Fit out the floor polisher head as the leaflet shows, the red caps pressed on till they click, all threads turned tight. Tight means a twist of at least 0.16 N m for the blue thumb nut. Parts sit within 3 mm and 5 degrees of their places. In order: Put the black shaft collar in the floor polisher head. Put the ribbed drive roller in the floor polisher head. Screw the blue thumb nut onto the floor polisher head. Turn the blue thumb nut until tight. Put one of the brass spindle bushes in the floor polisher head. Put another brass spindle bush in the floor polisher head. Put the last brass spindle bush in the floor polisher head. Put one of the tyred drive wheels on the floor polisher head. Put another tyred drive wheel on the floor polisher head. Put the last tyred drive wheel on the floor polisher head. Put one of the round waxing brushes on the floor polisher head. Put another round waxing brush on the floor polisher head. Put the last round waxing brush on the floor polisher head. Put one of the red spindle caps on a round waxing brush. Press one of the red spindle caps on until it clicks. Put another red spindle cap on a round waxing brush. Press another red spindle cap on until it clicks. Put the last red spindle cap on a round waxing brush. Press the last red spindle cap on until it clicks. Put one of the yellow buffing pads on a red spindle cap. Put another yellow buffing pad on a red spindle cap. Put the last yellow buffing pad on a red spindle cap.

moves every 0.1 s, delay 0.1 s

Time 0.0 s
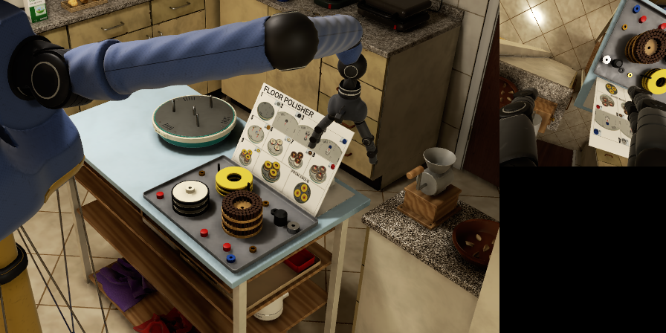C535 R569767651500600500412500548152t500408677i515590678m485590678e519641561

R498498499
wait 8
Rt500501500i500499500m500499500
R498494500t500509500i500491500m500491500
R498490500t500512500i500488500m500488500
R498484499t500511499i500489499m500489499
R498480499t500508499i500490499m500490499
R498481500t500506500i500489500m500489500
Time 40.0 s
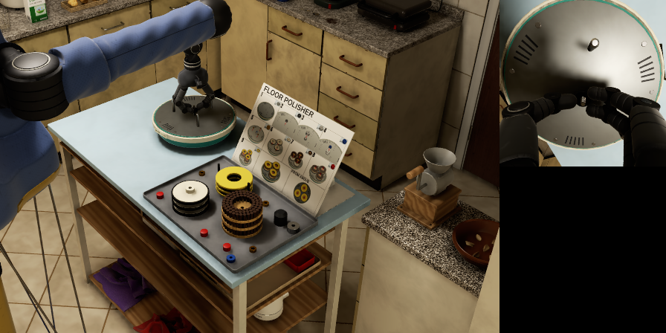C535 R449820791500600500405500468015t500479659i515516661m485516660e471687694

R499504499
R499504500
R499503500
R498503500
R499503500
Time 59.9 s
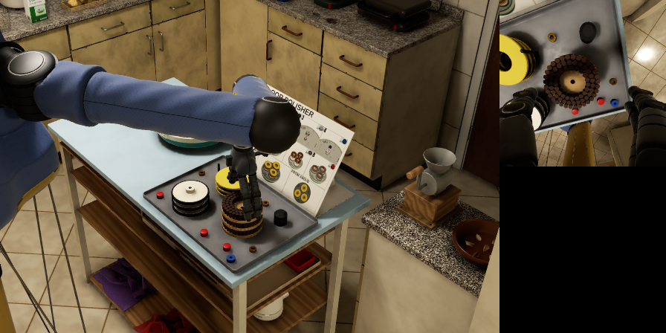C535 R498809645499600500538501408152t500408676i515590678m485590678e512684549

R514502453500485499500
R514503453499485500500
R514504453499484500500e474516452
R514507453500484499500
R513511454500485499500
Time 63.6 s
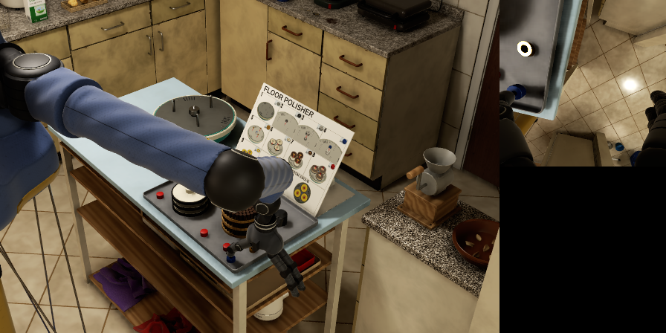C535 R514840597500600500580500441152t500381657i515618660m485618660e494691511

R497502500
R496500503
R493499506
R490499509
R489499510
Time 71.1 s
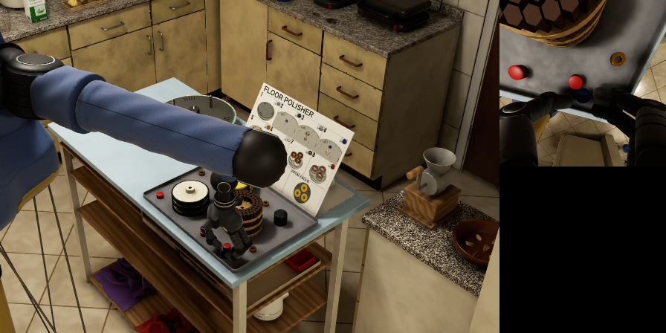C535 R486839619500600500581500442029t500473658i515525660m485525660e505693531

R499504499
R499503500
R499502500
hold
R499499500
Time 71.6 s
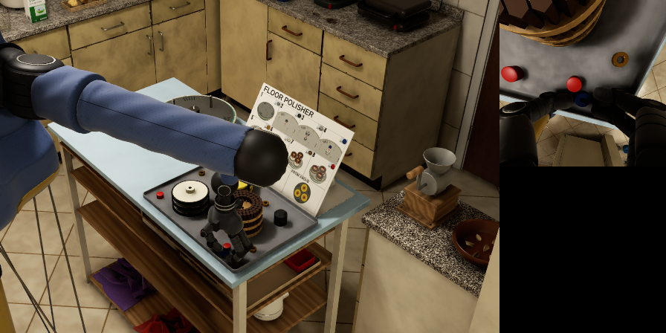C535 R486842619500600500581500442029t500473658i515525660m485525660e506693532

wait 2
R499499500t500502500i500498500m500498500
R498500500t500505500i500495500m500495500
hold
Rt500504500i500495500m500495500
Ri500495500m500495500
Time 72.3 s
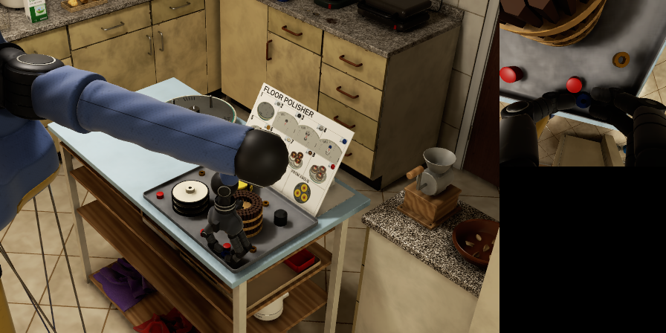C535 R486842619500600500581500442021t500478658i515521660m485521660e506693533

Rt500503500i500495500m500495500
Rt500498500i500495500m500501500
Ri500495500
Rt500501499i500500499m500498499
Rt500504499i500499499m500496499
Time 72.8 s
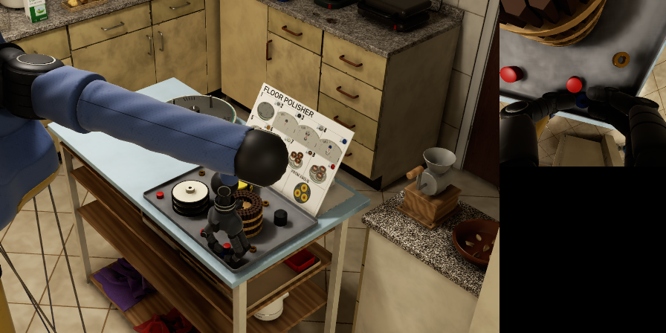C535 R486842619500600500581500442017t500477659i515514660m485519660e506693533

Rt500505499
Rt500503499
R499498500m500496499
R499493499
R499486499t500503499i500499500
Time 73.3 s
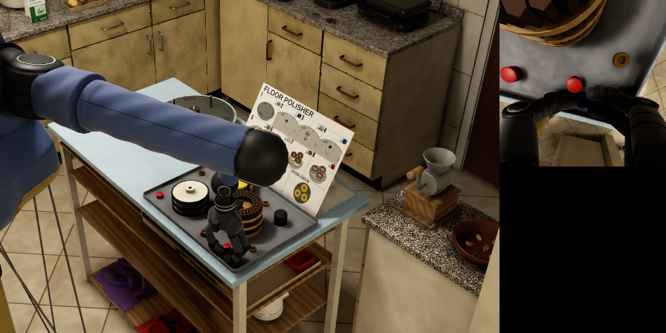C535 R486842619500600500582500442014t500479658i515514659m485518661e506693533

R499477500m500495498
R498470502
R497464508500499500500t500504499i500499500
R495460517t500504498i500498499m500494497
R493462529499498500500t500505498
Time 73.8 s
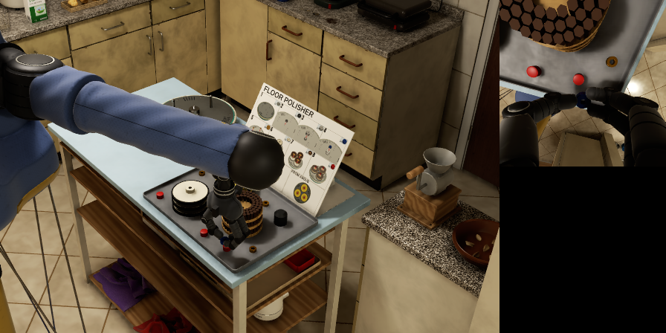C535 R485827621500600501582500443014t500480659i515514659m485518661e503691527

R490467540499496500500i500497499m500493497
R489474548499496500500t500506497e520499547
R488481551499496500500m500492496e521497555
R488486553499495500500t500507497i500497499e520496557
R487490552500495500500m500491496e516497557
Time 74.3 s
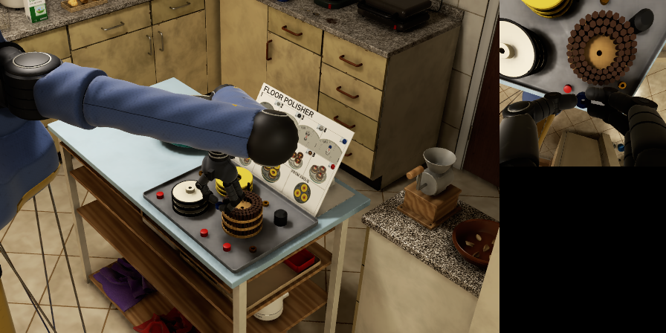C535 R480813645500600500586500448013t500480659i515513659m485518661e511690547

R486491552500496500500e513497557
R487493552500496500500
R487494553500496500500
R487495554500496500500
R487494554501496500500
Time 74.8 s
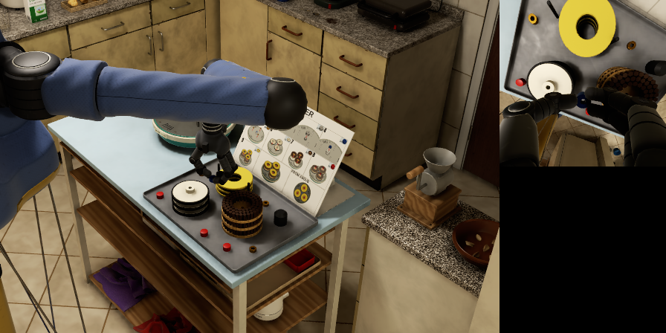C535 R474810674500600500589500455013t500480659i515512659m485518661e518689580

R487494553501496499500e499497554
R487494552501496499500e497495553
R487494553500495500500e494494554
R487494552500495500500e492487554
R487492553501496500500i500499500m500491495e489483553
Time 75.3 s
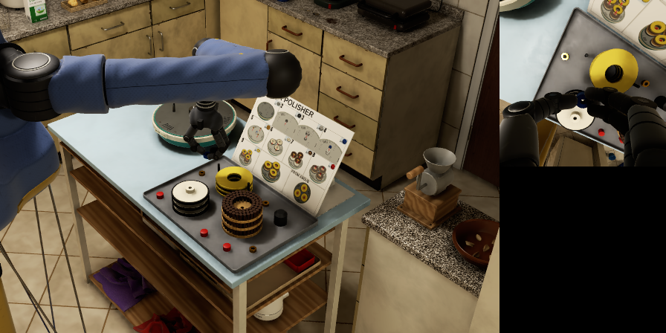C535 R467807703500600499593500463013t500480659i515512659m485518661e516687612

R487495552501496499500
R487494553501496499500
R488494553501496500500
R488494553501496500500
R487495552501496500500e477489549
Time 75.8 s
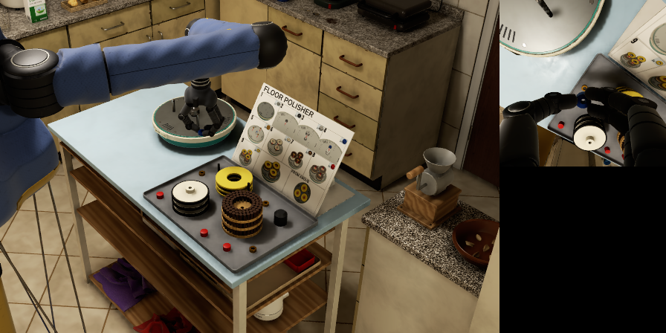C535 R461805733500600500595500470013t500480659i515512659m485518661e508682641

R487494553501496499500e474481551
R487493553501495499500e473488548
R487493553501496500500
R487498552501496500500
R488498552501496499500
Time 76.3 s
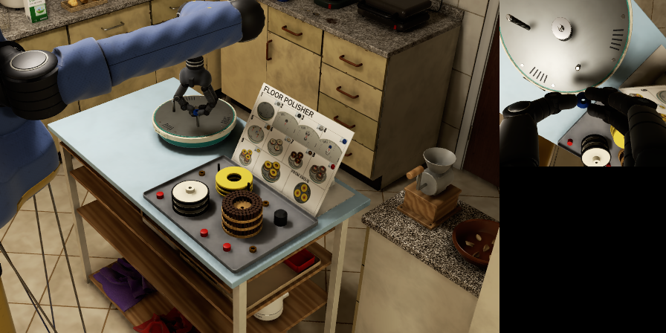C535 R454803762500600500597500478013t500480659i515512659m485518661e494676667

R488501549501496499500
R489504545501496499500
R490508537
R492510528501498500500
R495512517
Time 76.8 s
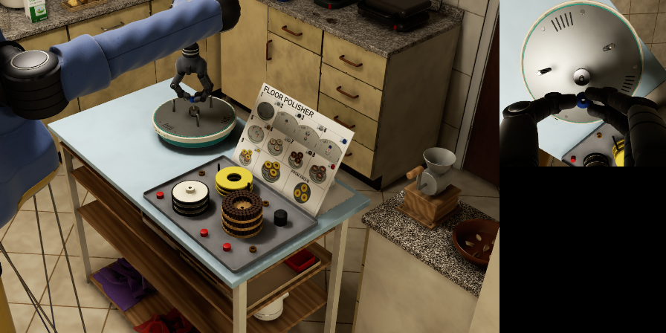C535 R449806786500600499599500484013t500480659i515512659m485518661e477679688

R498512508
R499509502
R498505501
R498502500
Ri500499500m500490494
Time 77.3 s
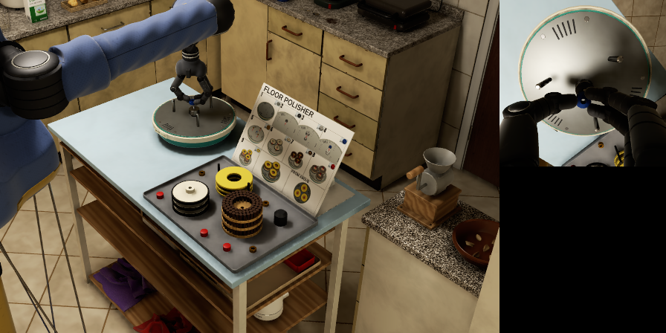C535 R448811790500600500599500485013t500480659i515512659m485518661e473684692

R498499499
hold
hold
hold
R501499502500501499500
R502500504
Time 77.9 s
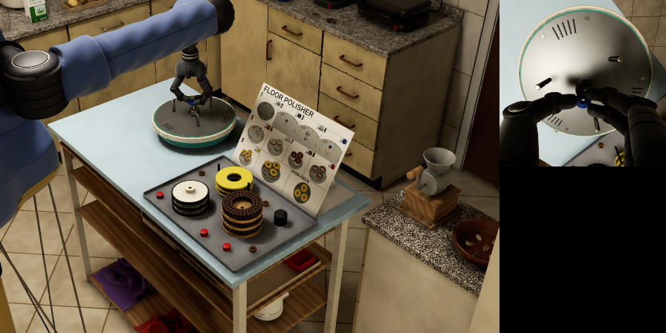C535 R448811790500600500599500485013t500480659i515512659m485518661e473684692

R501501503
R500502500
R499502499
R499502499i500500501
hold
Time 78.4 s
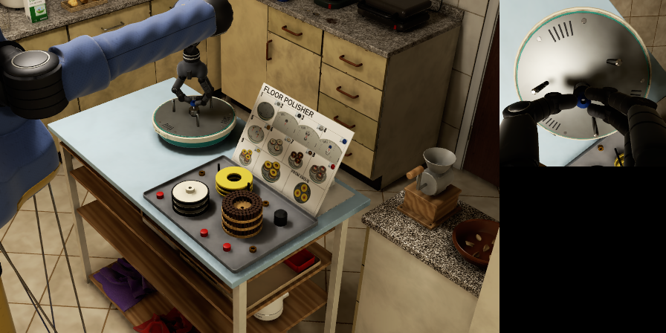C535 R449813791501600500599499484013t500480659i515512659m485518661e472685693

R498500499
hold
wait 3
R499499500
R499500500500500501500
R498501500
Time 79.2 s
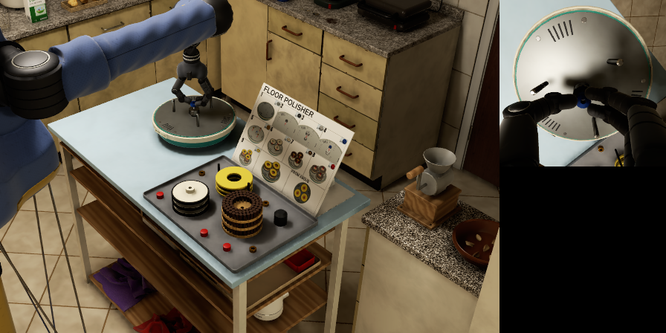C535 R449814791501600500599499484013t500480659i515512660m485518661e472685693

R498502499
R498503499
R499503500
R499502500
R499498499
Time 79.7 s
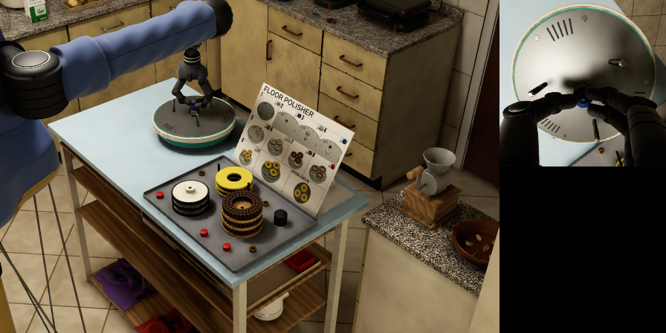C535 R449815791500600500599500484013t500480659i515512660m485518661e472687694

hold
Rm500489494
hold
hold
hold
R499499499500501500500t500508495i500498500m500488493
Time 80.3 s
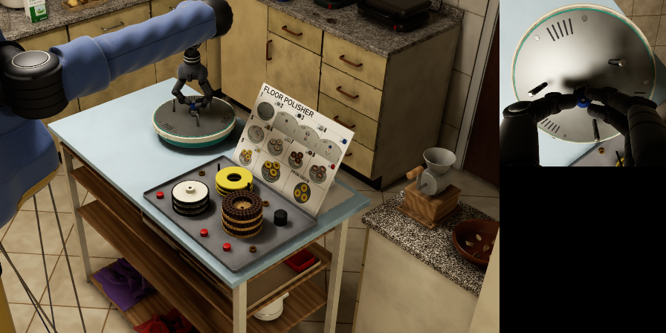C535 R449815791500600500599500484013t500480659i515512660m485518661e472687693

R499499497500503500500t500512493i500495498m500484491
R499499497500507499500i500496499m500485492
R499499497499514499500t500513493i500495498m500484491
R499499498500529500500i500494498
R498499498500543500500t500514492
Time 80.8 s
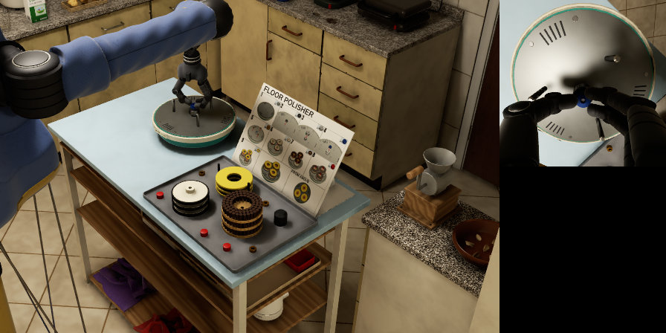C535 R449815791500600500595500467012t500480659i515512660m485518661e472688693

R499499497500550500500
R498499498500551500500
R497499498500551500500
R497499498499551500500
R497499499499551500500
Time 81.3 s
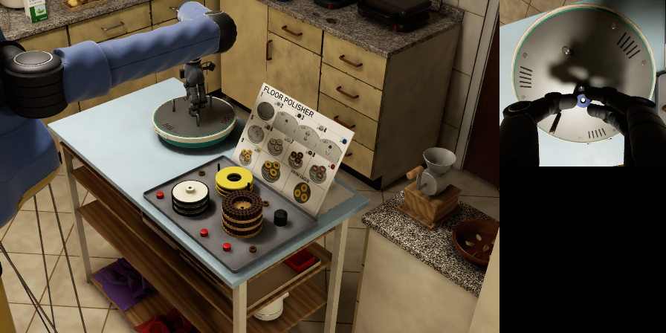C535 R450815791500600500531500405012t500480659i515512660m485518661e475697690

R496499499500551500500
R496499499500551499500
R496499500500550500500
R496499500500549500500e496511502
R496499501500548500500e495511503
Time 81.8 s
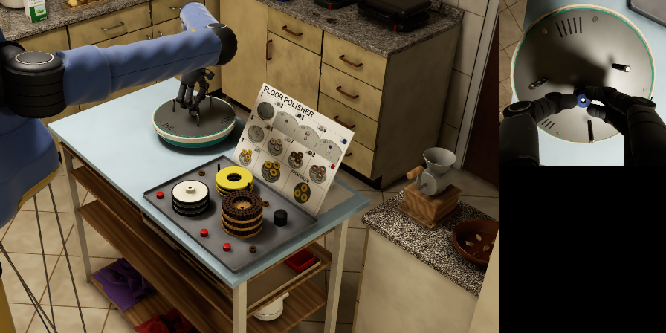C535 R450815790500600500441500420012t500480659i515512660m485518661e475705689

R496499501500548500500
R496499502500549500500
R497499502500549500500
R497498502500549500500
R497498503500549500500e495506503
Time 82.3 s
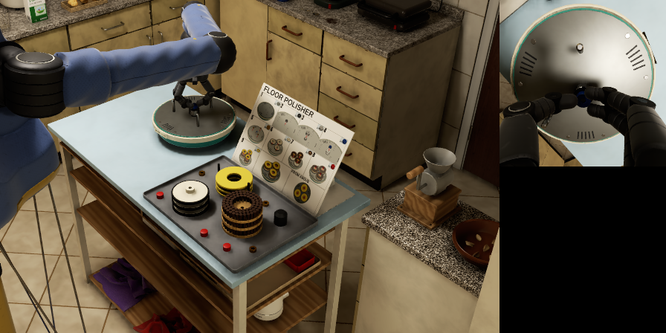C535 R450815790500600500400500497012t500480659i515512660m485518661e475711688

R498498503500549500500e496501504
R498498503500548500500e496500504
R498498503500548500500e496500504
R499498503500549500500e496501504
R499498503500549500500e497501502
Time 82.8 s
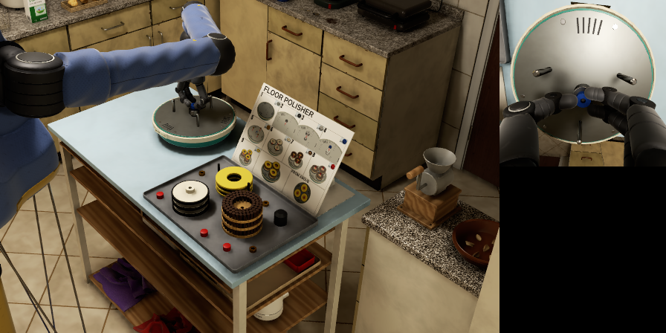C535 R449815790500600500436500577012t500480660i515512660m485518661e474713688

R500498502500549499500e497500502
R500498502500549499500e497500502
R500498502500549500500e497500503
R500498501501549500500e498502503
R500498501501549500500e498502503
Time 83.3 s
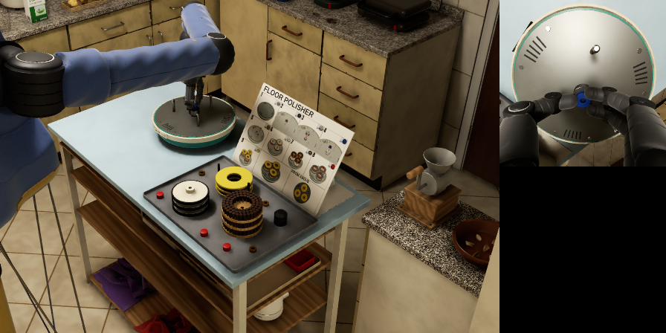C535 R449815791500600499522501597012t500480660i515512660m485518661e474713688

R500498500500548500500e498500502
R500498500500536500500e498494504
R500498500500521500500e499490503
R500498499500510499500
hold
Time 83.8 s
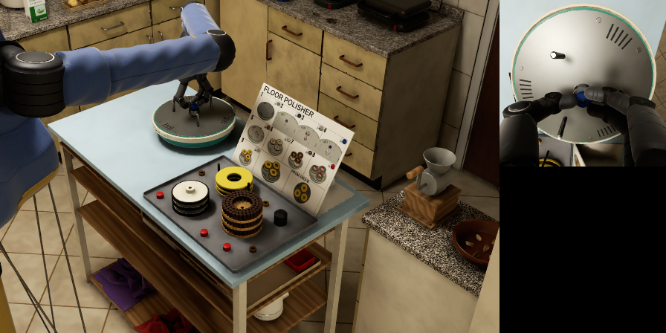C535 R449815791500600500576500565012t500480660i515512660m485518661e474710689

R500498499500501500500
hold
R499498499
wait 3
Rt500513492i500495497
Rt500507496i500498499m500492496
R500498499500499500500t500499500i500500501m500500501e498495503
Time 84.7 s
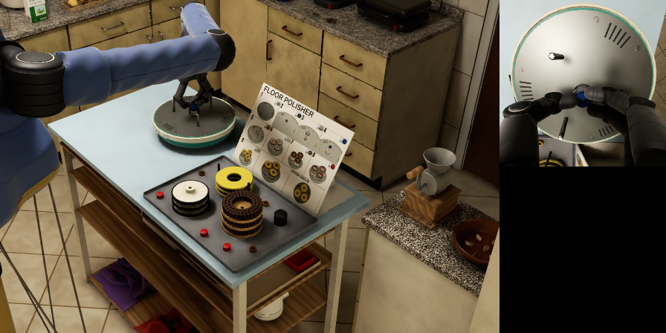C535 R449815791500600500577500564012t500480660i515512660m485518661e474710689

R500498499500498500500t500498500i500502500m500502500e498495503
R500498499500497500500t500497500i500503500m500503500e498498502
R500499499500495500500t500496500i500505500m500505500
R500499499500489500500t500496500i500511500m500505500
R499499499500474500500t500499499i500511500m500502499
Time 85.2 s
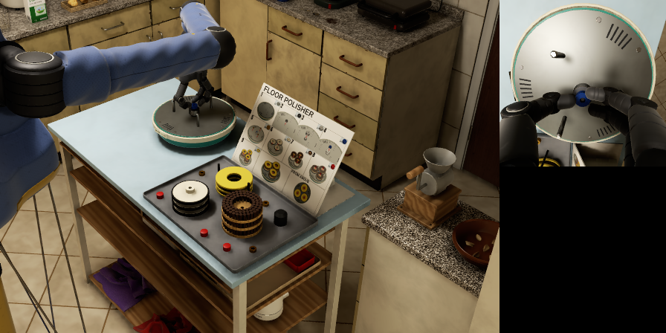C535 R449815791500600500574500568018t500477660i515514660m485521661e474708689

R498499499501459500500i500506500m500500499
R498498500501453500500i500501500e498488505
R498498499500452500500
R498497500500451500500
R498499499500450500500i500499500
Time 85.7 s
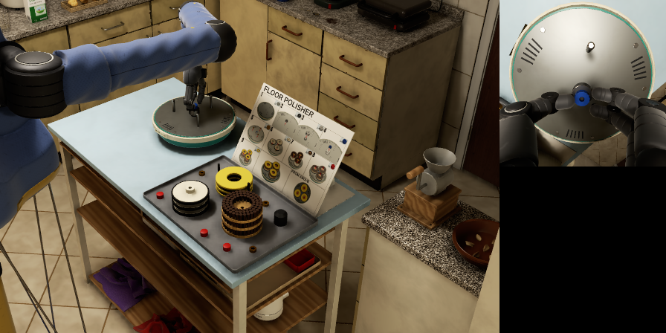C535 R449815791500600500511500599024t500476659i515523660m485523660e475702690

R499498500500450500500e495484506
R499499499500450500500
R499498499500449500500
R499499498500449500500
R499498499500449500500e494485506
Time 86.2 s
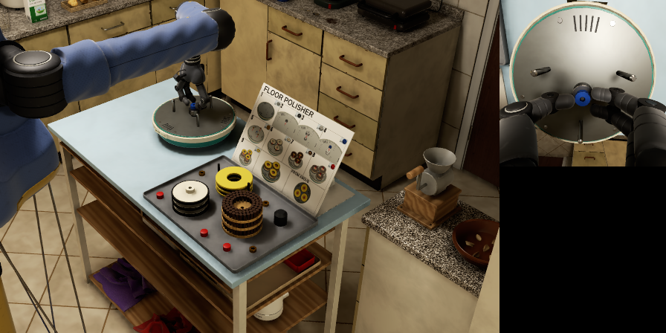C535 R449816791500600500425500566024t500476659i515522660m485523660e474694692

R499498500500450500500
R499498500500450500500
R498498499500449500500e493484508
R498498499501449500500
R499498499500449500500
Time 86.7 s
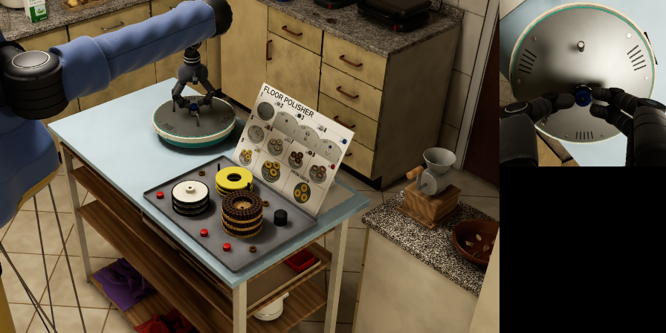C535 R449816791500600499403500476024t500476659i515522660m485523660e471685694

R499498499500448500500e490483508
R499498500500447501500
R499498500500447501500
R499498499500447500500e487482509
R498498499501447500500
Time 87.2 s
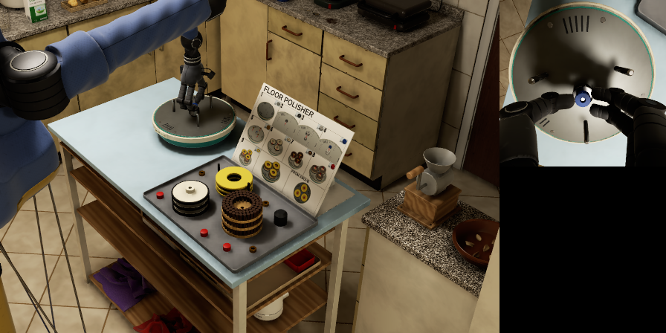C535 R450815791500600499467499406024t500476659i515522660m485523660e467674697

R499498499501447500500
R499499499500447500500e482483511
R499498500500447500500
R498498499500448500500
R499498499500450500500
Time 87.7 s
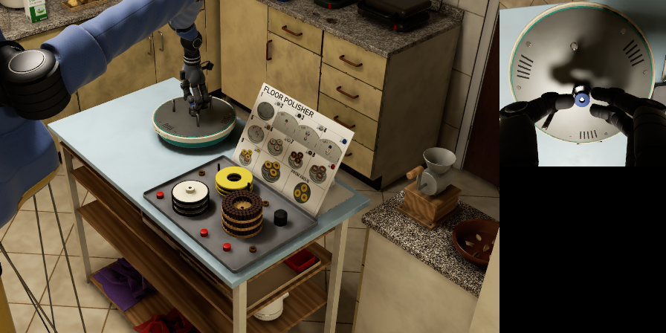C535 R449815791500600500562500422024t500476659i515522660m485523660e458662702

R499498499500452500500e490496506
R499498499500454501500e497502502
R499499499500454501500e500506501
R499498499500462500500e501507501
R498498499500476500500e504510500
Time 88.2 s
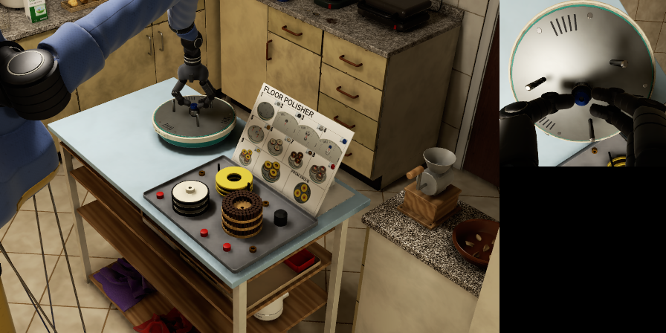C535 R449815791500600500600500502024t500476659i515522660m485523660e454657704

R498499500500488500500
Re501509501
hold
R499498499
hold
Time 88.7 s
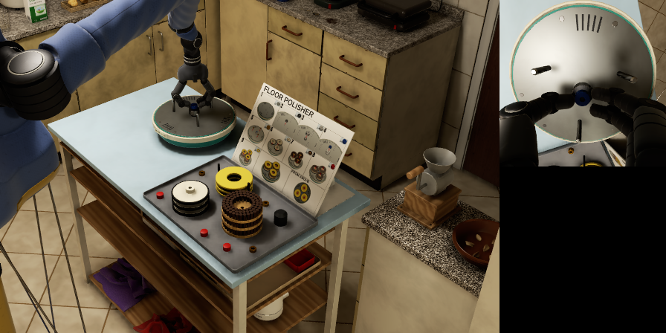C535 R449815791500600500597500525024t500476659i515522660m485523660e456659703

R499499499t500505500i500495500m500495500
R499500499e503512501
R499500500500501500500t500504500i500495500m500495500e506514499
R500500500500502500500t500498500i500495500m500495500e506515499
R500500500500505500500i500495500m500495500e506516499
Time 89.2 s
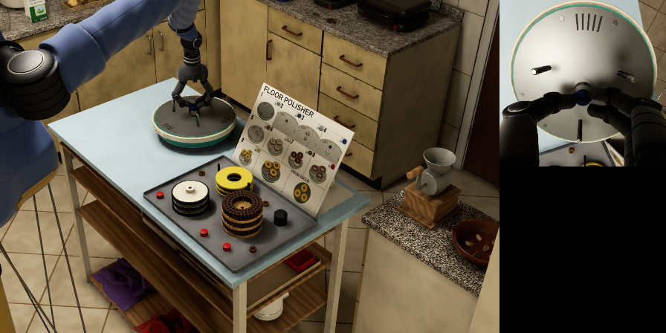C535 R449815791500600500597500524016t500479659i515517660m485518660e457661702

R499500500500508499500i500500499m500495500e508517497
R498500499500519499500m500494500e512523495
R498499499500537500500m500494500
R498499500500550500500t500506498i500495499m500496497
R497500500500554499500t500511495i500491497m500493495
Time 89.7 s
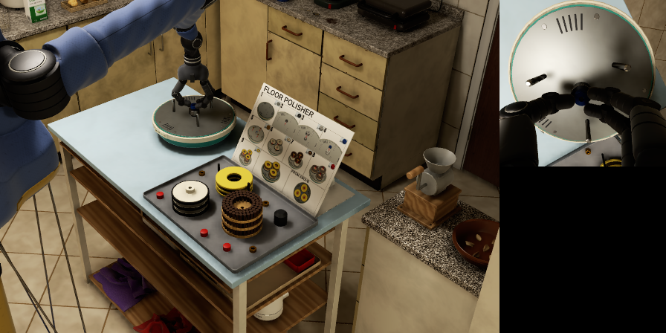C535 R450815791500600500600500492016t500476659i515516660m485512662e464669699

R498500501500554499500t500514493i500489496m500490493
R498500501500554500500i500489495m500489493
R499499501500553500500
R499499501500552500500
R499500501500550500500e502517499
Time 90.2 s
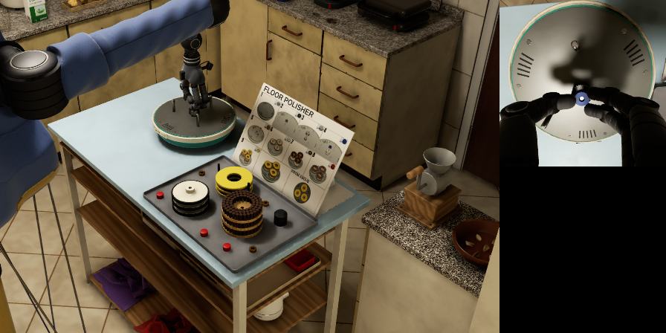C535 R449815790500600500547500412014t500478659i515515660m485513661e470681695

R500499501500547500500e500511501
R500499501500545500500
R500499501500547500500
R500499500500550499500
R500499500500551499500
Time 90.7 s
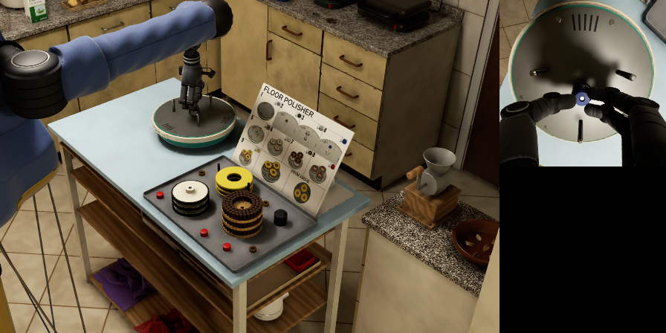C535 R449815791500600500461500408014t500478659i515516660m485514662e473688693

R500499500500551500500e500519500
R500499500500551500500
R500499500500552500500
R500499499500552499500
R500499499500551499500e498515500
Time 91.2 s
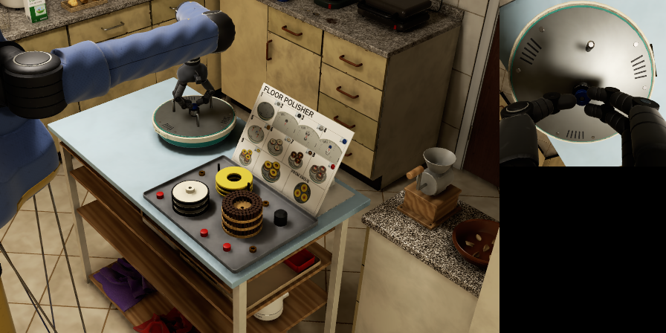C535 R449816791500600500402499479014t500478659i515516660m485514661e474698691

R500499499500551500500
R500499499500550500500
R499499499500549499500
R499499499500549499500
R499499499500549500500e497512501
